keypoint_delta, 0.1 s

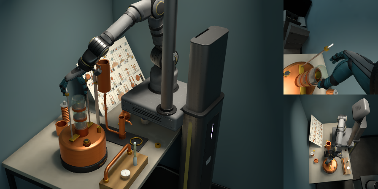R -266 762 1248, 0 100 6, -99 0 -13, 69, tips 13 -1 105, 18 80 105, 3 81 106. Base. Camera 1841, 0 53 85, 100 0 0

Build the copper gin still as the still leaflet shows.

R453488516513499496489499495t500491499i500508499m500509500 B500500500
